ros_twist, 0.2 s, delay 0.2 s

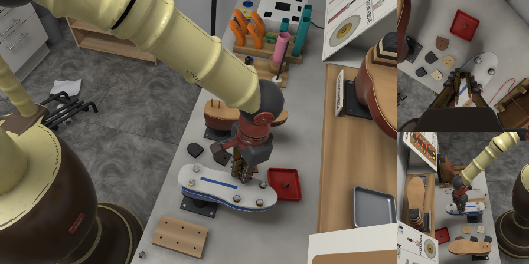R 602 252 189, 0 0 -100, 73 -69 0, 15. Camera 634 -109 854, -23 54 -81, 92 39 -1

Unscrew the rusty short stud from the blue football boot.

twist: {linear: {x: 0.002, y: 0.000, z: 0.000}, angular: {x: 0.01, y: -0.02, z: 2.02}}
gripper: {position: 0.009}
